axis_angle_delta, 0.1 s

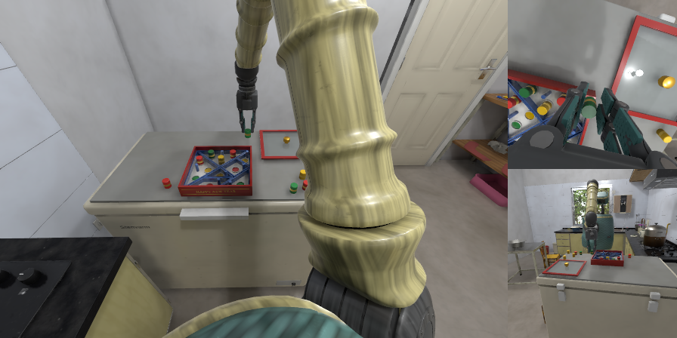R 685 -548 995, 1 -1 -100, -69 -72 0, 25. Base. Head -43 40. Camera 113 -58 1386, 57 -52 -64, -68 -74 0

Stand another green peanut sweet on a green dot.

position: -4.1 4.8 -0.1; rotation: 0.55 0.84 0.05 0.5; gripper: 2.3
base: 0.0 0.0 0.0
